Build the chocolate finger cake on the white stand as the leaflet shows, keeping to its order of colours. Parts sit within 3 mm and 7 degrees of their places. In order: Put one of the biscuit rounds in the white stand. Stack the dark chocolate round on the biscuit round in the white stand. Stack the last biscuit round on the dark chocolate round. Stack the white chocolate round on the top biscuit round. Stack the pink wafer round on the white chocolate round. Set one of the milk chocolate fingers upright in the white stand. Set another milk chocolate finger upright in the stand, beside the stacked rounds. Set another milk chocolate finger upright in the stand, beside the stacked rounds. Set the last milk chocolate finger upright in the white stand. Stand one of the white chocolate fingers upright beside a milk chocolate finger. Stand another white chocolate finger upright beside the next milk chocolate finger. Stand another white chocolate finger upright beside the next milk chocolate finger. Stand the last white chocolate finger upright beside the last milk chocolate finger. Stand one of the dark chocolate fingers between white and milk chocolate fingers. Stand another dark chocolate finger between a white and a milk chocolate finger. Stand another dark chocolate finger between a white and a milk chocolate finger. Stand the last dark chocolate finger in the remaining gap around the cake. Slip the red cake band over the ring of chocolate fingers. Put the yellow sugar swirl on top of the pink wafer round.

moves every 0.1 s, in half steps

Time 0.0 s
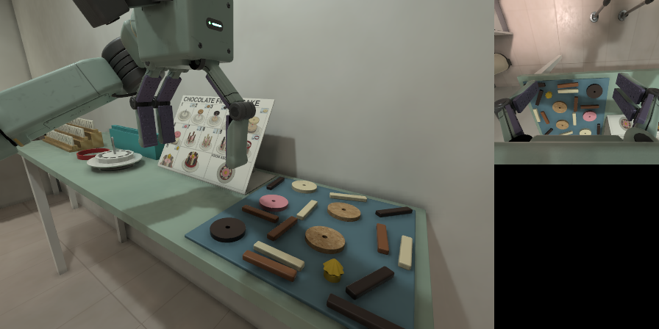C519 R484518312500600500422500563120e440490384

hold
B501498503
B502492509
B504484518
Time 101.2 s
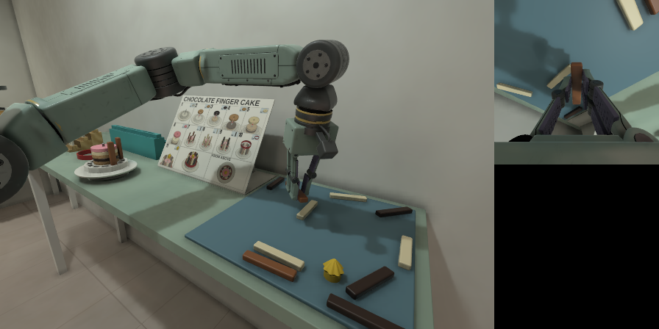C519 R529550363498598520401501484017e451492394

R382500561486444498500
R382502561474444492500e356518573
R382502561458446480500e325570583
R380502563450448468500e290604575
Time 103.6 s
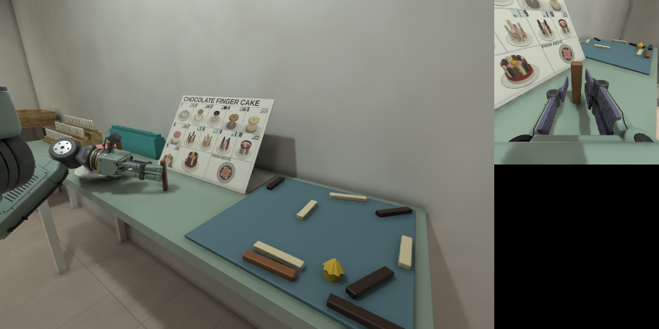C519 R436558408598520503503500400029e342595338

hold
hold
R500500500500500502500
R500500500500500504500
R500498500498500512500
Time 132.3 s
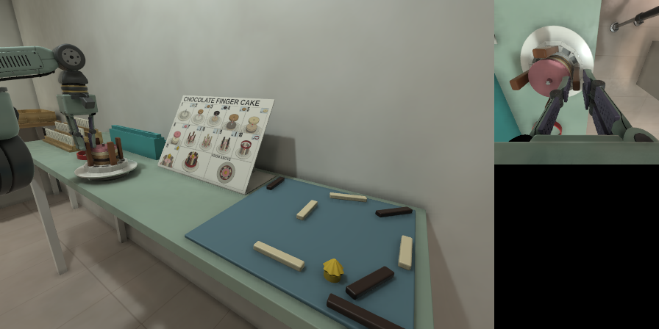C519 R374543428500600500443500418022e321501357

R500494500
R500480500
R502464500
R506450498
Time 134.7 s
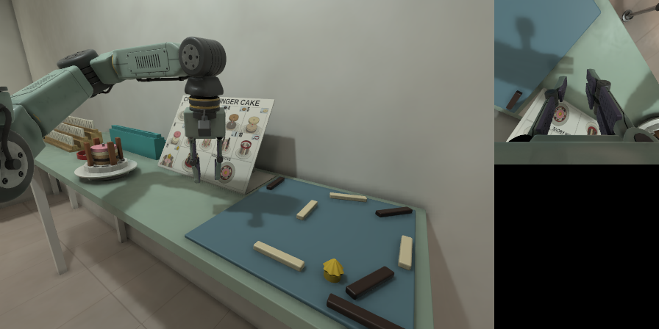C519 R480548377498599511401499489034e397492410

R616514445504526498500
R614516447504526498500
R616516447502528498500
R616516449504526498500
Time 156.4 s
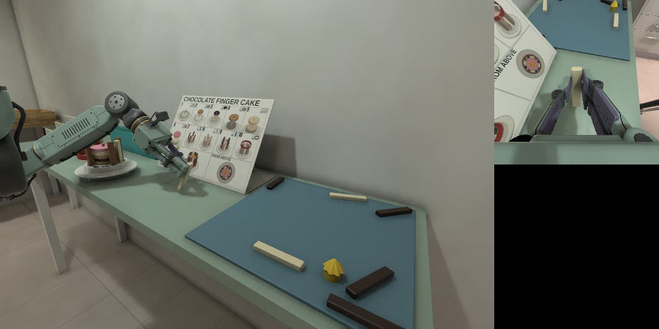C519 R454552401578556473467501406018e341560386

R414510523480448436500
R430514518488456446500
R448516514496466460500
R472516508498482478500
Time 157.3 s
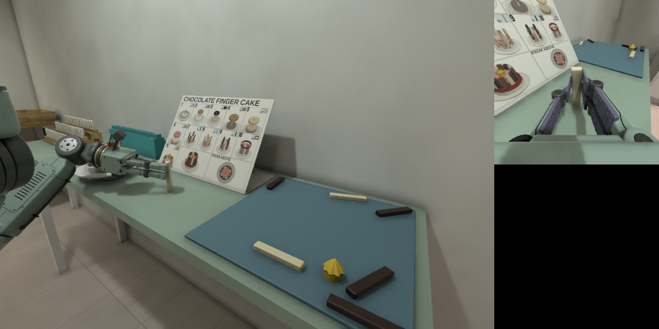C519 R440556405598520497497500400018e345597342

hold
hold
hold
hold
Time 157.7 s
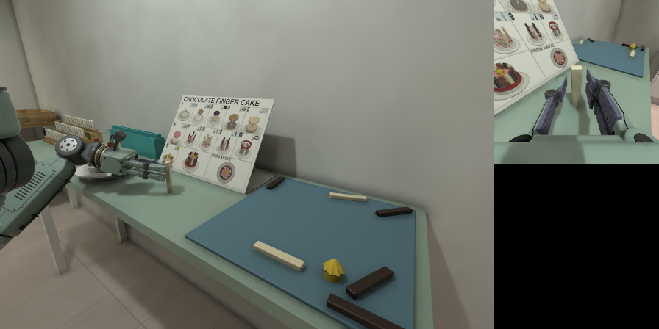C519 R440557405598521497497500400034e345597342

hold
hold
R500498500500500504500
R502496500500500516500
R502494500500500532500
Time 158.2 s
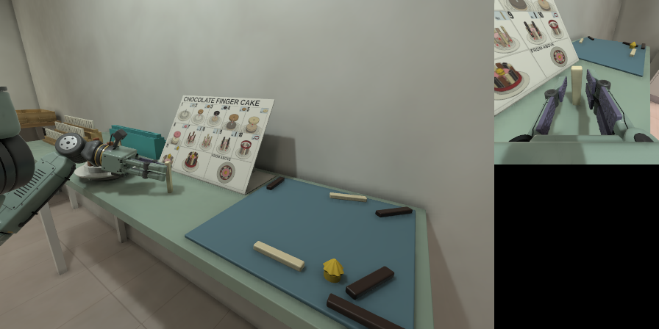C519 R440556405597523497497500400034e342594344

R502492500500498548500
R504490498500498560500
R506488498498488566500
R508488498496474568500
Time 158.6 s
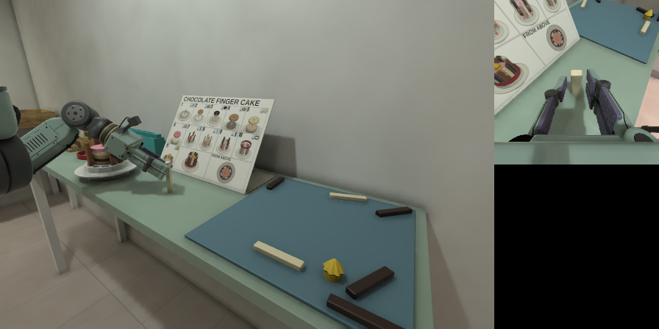C519 R441555404583556498498500400034e329566364

R510490496492458568500e499302612
R510492496486444564500e545336620
R510492498480432562500e579344619
R510492502470422560500
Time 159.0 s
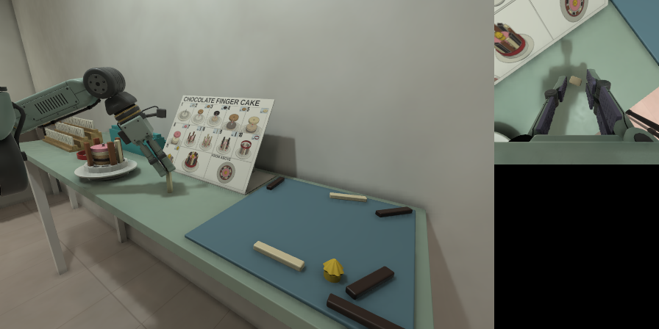C519 R443553404538591514537499407034e336529389

R510492502466418554500e611358583
R506494502466418540500e592414555
R504498504472416526500
R502500502482418512500
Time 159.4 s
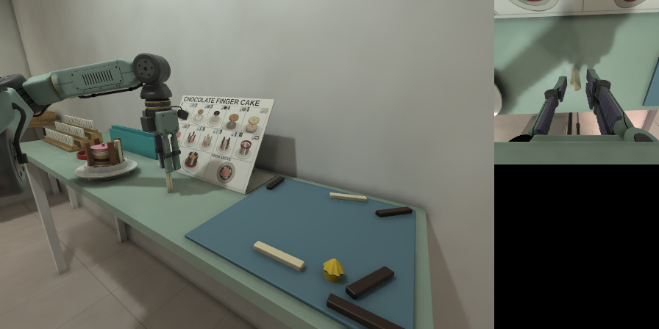C519 R445551404502600503583500445034e355507401

R500500500492422504500
R500500500498432500500
R500500500500446500500
R500500500500468500500
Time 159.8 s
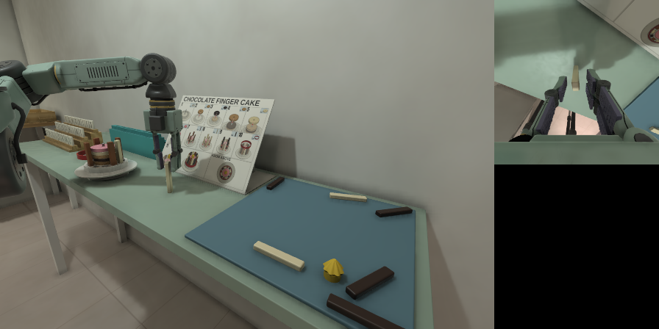C519 R445551404500600500600500490034e355500399

R500500500500484500500
hold
hold
R498498500500500500500
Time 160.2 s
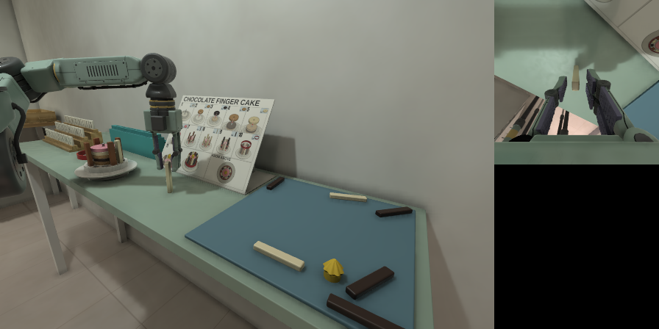C519 R445551404500600500600500498034e355499399

R498496500500498500476
hold
hold
hold
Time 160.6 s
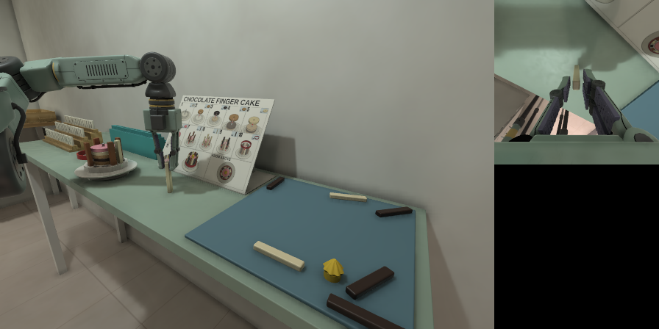C519 R445551404500600500600500499022e355498399

hold
R498500500500500500497
hold
R500500500500500500497
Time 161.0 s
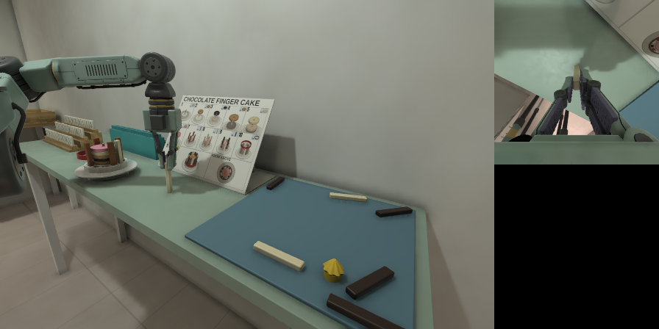C519 R445551404500600500600500499012e355498399

R500498502
R494486508500496500500
R482468518500486500500
R456440542500468500500
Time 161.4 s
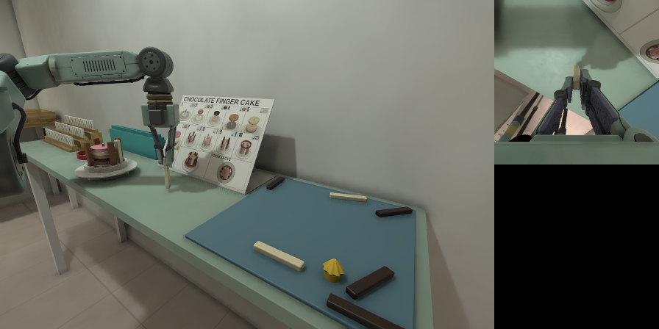C519 R442546407500600500600500505012e354497397

R432420566500452500500
R413432583500440500500e456478452
R409462589500434500500
R405486595500430500500
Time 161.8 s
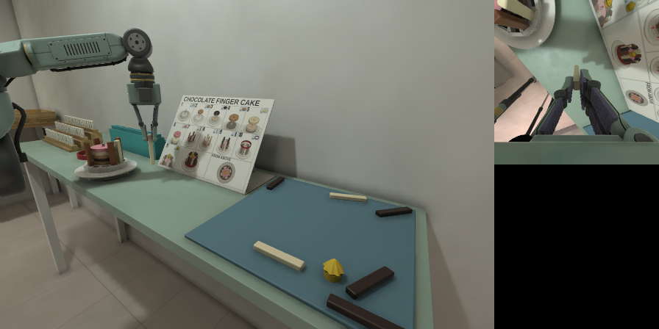C519 R425535424501600499588500547012e345493388

R405498595500432502500
R403502595502430502500
R403502595502430502500
R405502593502432502500
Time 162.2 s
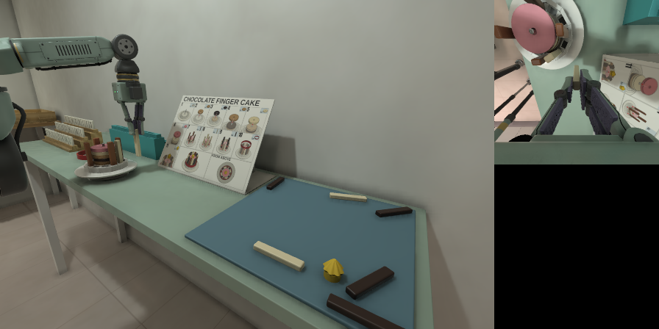C519 R405534444501600499555500583012e341491383

R403504589500432502500
R398504565502434500500e488504490
R404502533502444500500
R426502508502460502500
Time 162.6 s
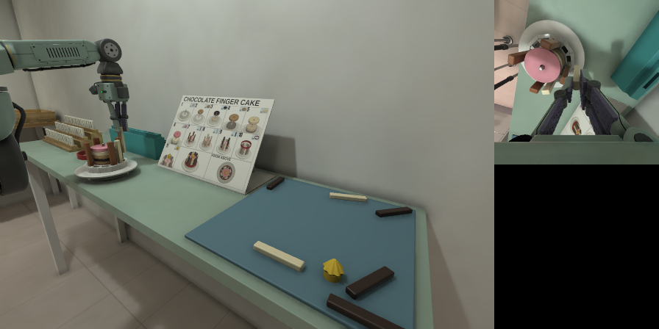C519 R385535455501600499514501599012e339491381

R460500498502478502500
R488502496500490502500
hold
hold
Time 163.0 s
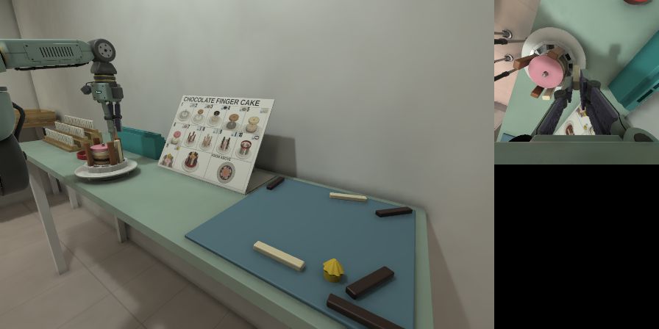C519 R382535455500600499508501600012e337491378

hold
R502500494
R500500490
R500502482
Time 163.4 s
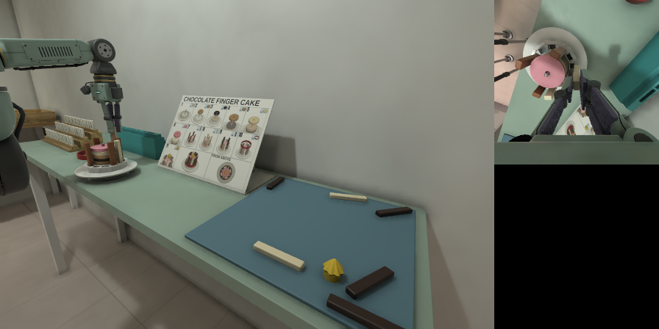C519 R382535454500600499508501600012e337491378

R500506476500498500500
R500516480
R500526492
R498534498
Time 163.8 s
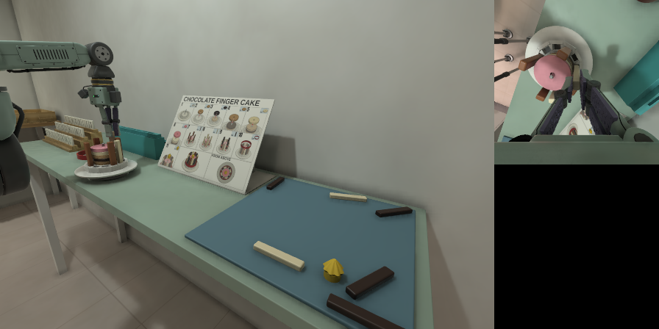C519 R382539450500600500507500600012e334491375

R500534500
R500522500
R500512500
R500504500
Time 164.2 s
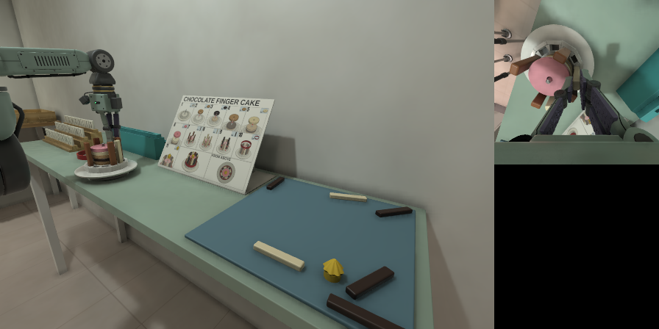C519 R382543450500600499507501600012e333493375

hold
hold
R500502500500500500510
hold
hold
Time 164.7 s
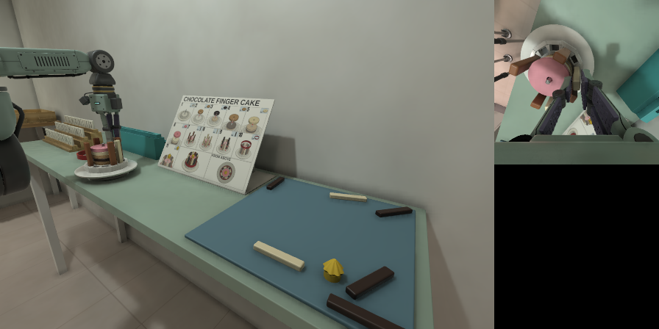C519 R382544450500600499507501600019e333494375

hold
R500492500
R500478500
R502464498
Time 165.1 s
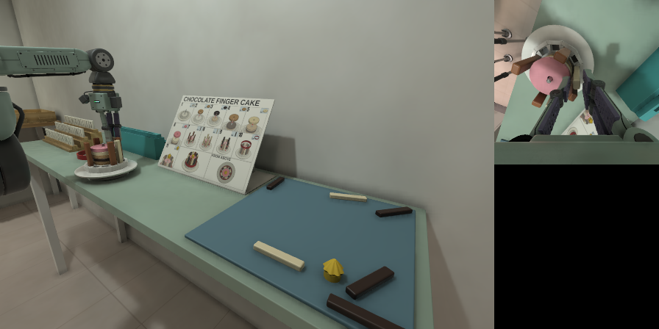C519 R382543450500600499507501600022e333493375

R506458496500504500500
R520466484500516500512
R542482464500534498500
R564498444500550496500
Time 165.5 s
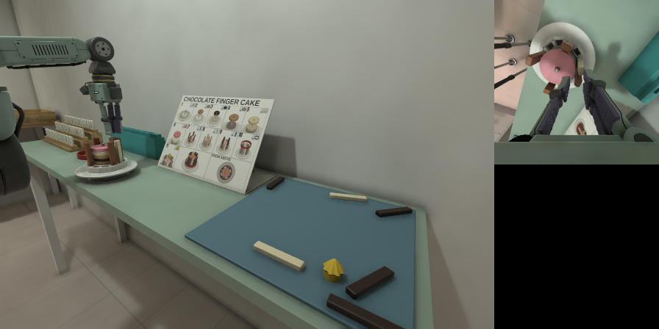C519 R386535446501600500519500598026e334490374

R584500429498564496500e494516504
R595500421498572496500e500520516
R597500419498574496500
R597500417496574496500
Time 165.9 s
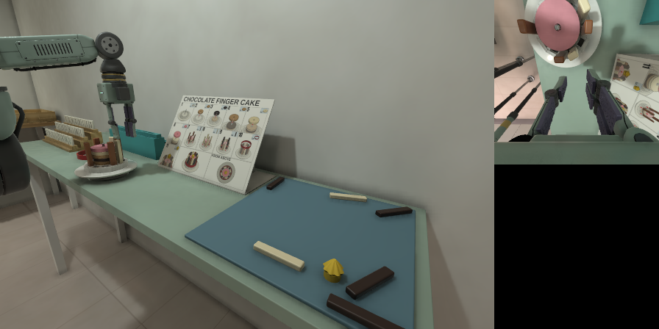C519 R404535431503600499563500578034e334493376

R597500417494574496500
R599500417494576496500
R599500419494576498500
R597502419494574498500
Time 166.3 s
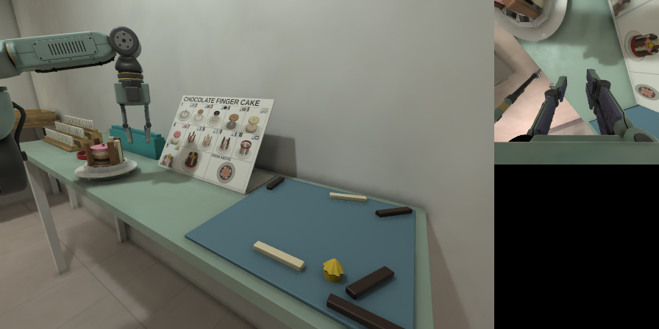C519 R424535414502600494594500535034e341494385

R599506417494574498500e568510568
R599512417494576498500e580514571
R597520419496574500500e592510569
R601526417494576500500
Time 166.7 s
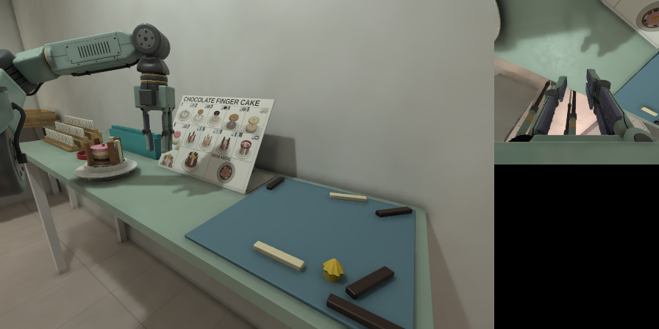C519 R444537397498600491598501482034e358496399

R599528415494576500500
R597530417494574500500
R599530417496574500500
R599530419496572500500
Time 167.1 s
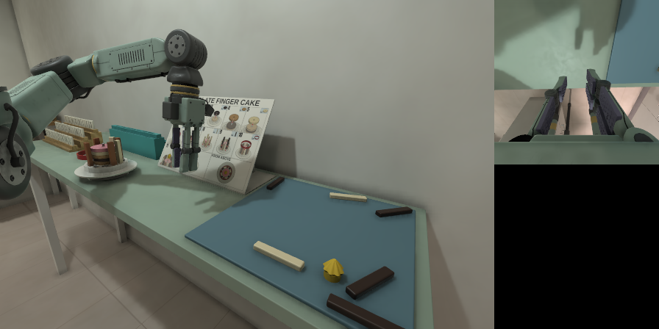C519 R465543379491599491575501433034e385497410

R599530417496574502500e656518521
R597530417498574502500e660522507
R601530415498574502500
R597530417498572502500
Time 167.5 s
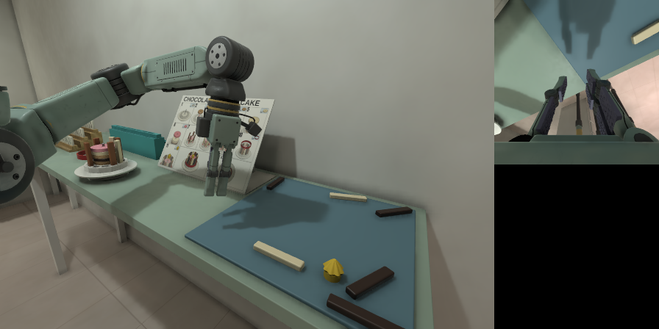C519 R485550361484599495530500404034e418500411

R597530417498572502500
R597530417500574502500
R597530417500574502500e628496431
R595530419500572502500e616492423
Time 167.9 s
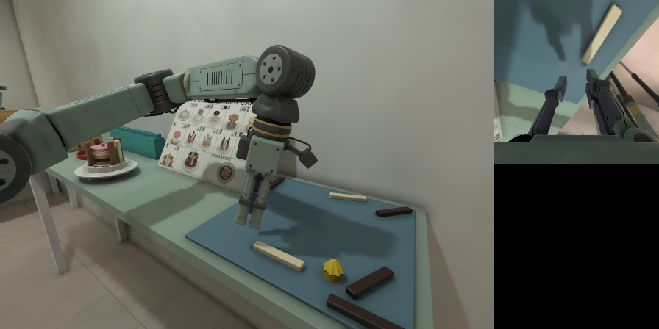C519 R505556343481598504477499403034e448502400

R588528425502566500500
R568524442500552498500
R542516466500532498500
R522506488500514498500
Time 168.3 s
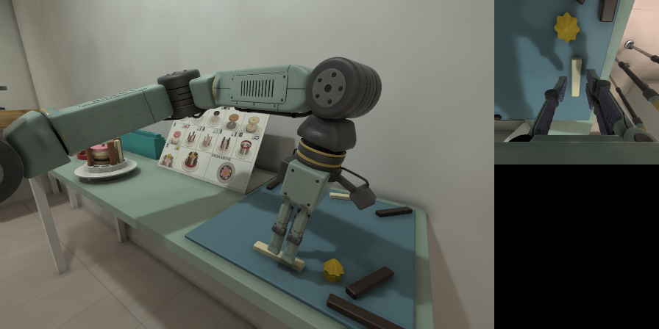C519 R519561331482598512443499418034e465504387

hold
hold
hold
hold
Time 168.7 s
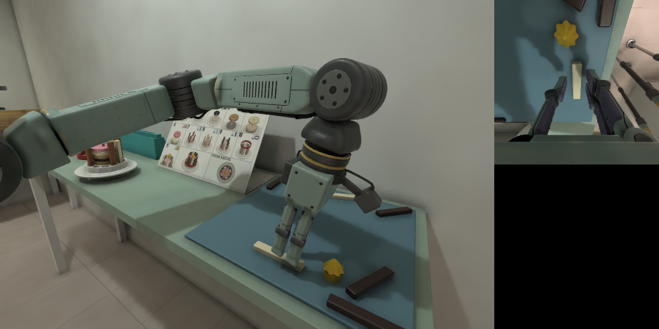C519 R520561331483598512441500419034e465504386

R500512500
R498522500
R498530500
R500526500
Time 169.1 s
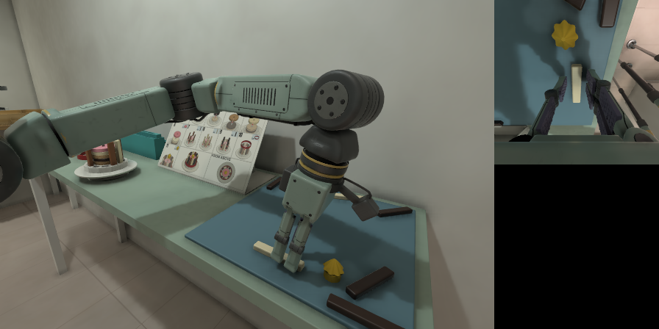C519 R520565331483598512441500419034e465505387

R500516500
R500506500
hold
R500502500500500500481
hold
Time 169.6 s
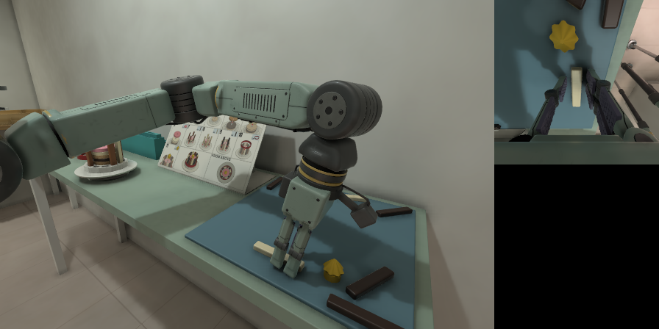C519 R519567330483598512441500419034e465506387

hold
hold
hold
hold
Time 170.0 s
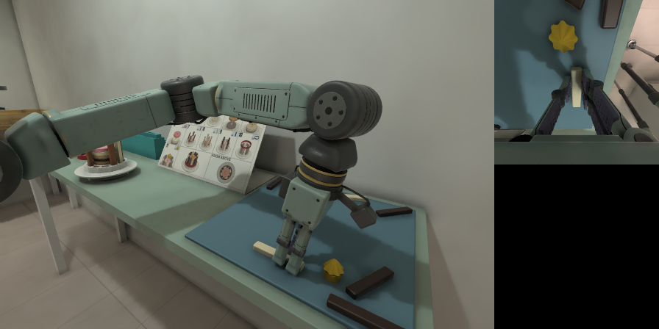C519 R519567330483598512441500419018e465507387

hold
R500500500502498500496
hold
R500500500500500500500
hold
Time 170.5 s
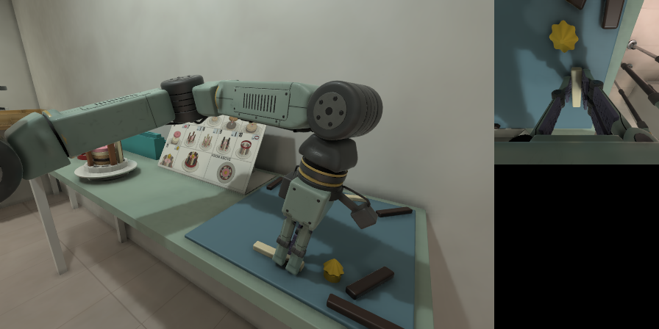C519 R519567330483598512442500419018e466506387

hold
hold
R492494500
R482488500
R466478498
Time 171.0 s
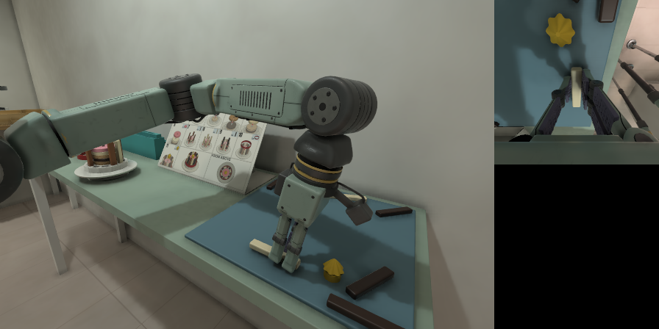C519 R518566330483598512442500419018e464506388

R454474498
R458480498
R472492498
R488498498
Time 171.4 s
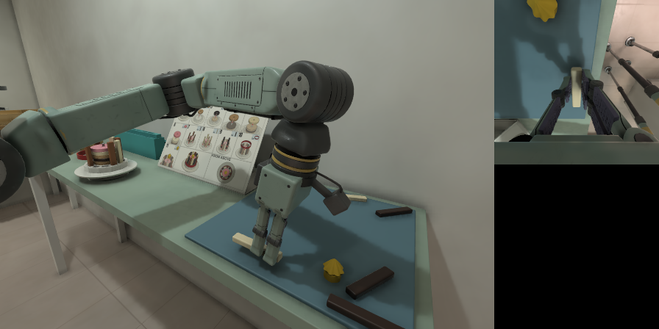C519 R510562330484598512442500419018e460503391

hold
hold
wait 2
B498495500
B495485501
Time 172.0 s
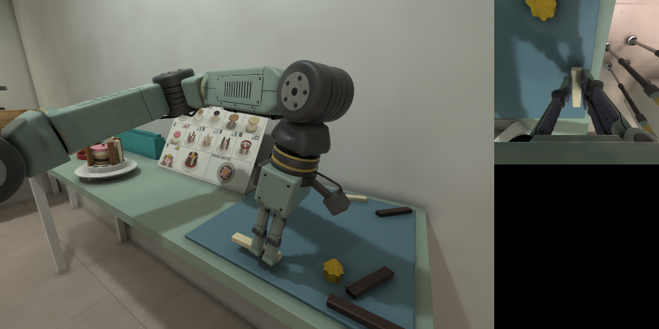C519 R510562330483598512442500419018e461503390

B493475501
B492471501
B492472501
B493479501
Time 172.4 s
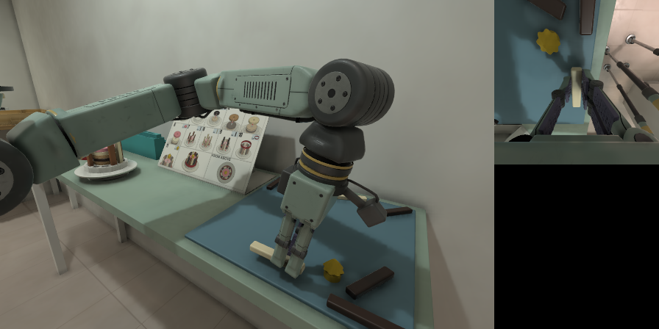C519 R519562323483598512442500418018e469503384

B496489501
R498500502
hold
hold
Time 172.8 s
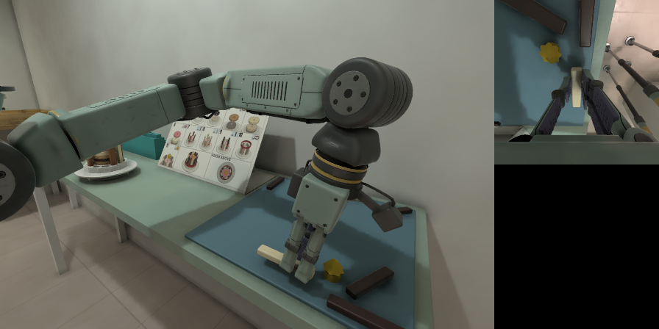C519 R521562322483598512442500418018e471503382

hold
hold
hold
R494496508498498496500
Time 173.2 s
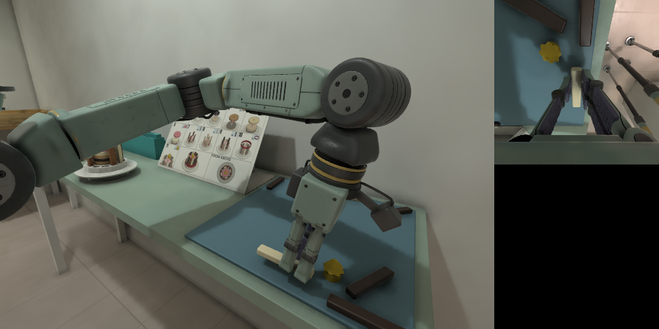C519 R521562322483598512442500418018e471503382

R484492518494496490500
R460486544486490480500
R438482570480486468500
R423480590474482458500e309556605
